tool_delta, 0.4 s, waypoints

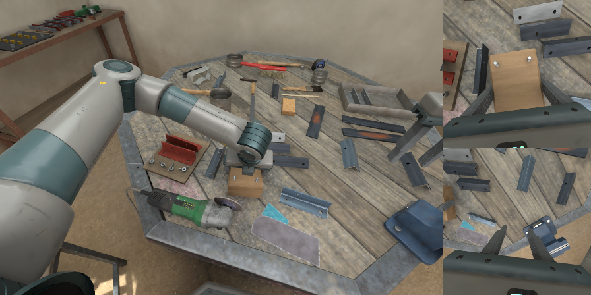R 459 370 303, 0 100 0, 98 0 -20, 58. L 80 563 401, 3 94 34, 99 0 -10, 110. Base. Head 11 47. Camera 599, 0 73 68, 100 0 0

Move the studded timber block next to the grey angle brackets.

R499499499500500498500 L497500509499500501490 B500500500 E499500
